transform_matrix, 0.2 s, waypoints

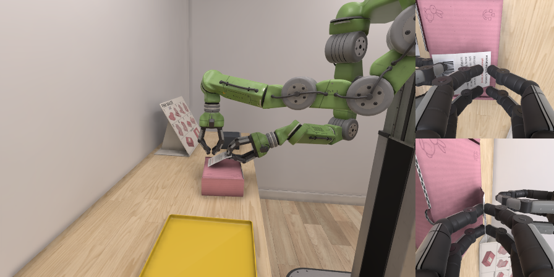R 511 -36 114, 93 6 -36, 36 3 93, 0, tips 18 -6 146, 18 5 146, -18 6 146, -18 -4 146. L 586 -31 128, 0 0 -100, 100 7 0, 4, tips 19 10 146, 18 -10 147, -18 -9 146, -18 10 146. Base. Camera 497 867 418, 11 -96 -26, -99 -12 1
right matrix: -0.064 0.358 0.931 0.511 0.998 0.026 0.058 -0.036 -0.003 0.933 -0.359 0.114; gripper: 0.000; thumb: 0.018 -0.006 0.146; index: 0.018 0.005 0.146; middle: -0.018 0.006 0.146; ring: -0.018 -0.004 0.146
left matrix: -0.071 0.998 0.001 0.586 0.998 0.071 0.000 -0.031 0.000 0.001 -1.000 0.128; gripper: 0.004; thumb: 0.019 0.010 0.146; index: 0.018 -0.010 0.147; middle: -0.018 -0.009 0.146; ring: -0.018 0.010 0.146
base: 0.000 0.000 0.000

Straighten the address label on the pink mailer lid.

right matrix: -0.058 0.395 0.917 0.510 0.998 0.020 0.055 -0.035 0.003 0.919 -0.395 0.108; gripper: 0.001; thumb: 0.018 0.009 0.138; index: 0.018 -0.021 0.131; middle: -0.018 -0.014 0.135; ring: -0.018 0.017 0.134
left matrix: -0.070 0.998 0.002 0.582 0.998 0.070 0.000 -0.031 0.000 0.002 -1.000 0.118; index: 0.018 -0.010 0.146; middle: -0.018 -0.010 0.147; ring: -0.018 0.009 0.146
